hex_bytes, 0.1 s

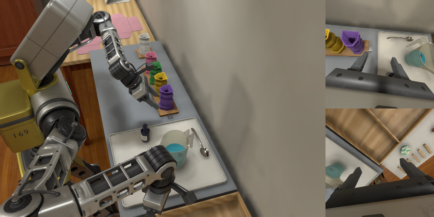R -3 755 387, 0 100 0, -35 0 -94, 110. L -24 795 867, 62 78 7, 10 1 -99, 66. Base. Camera 1806, 0 70 72, 100 -1 0

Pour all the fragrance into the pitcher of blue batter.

8008008008008008000007D28A77F268D8CA962667800800800
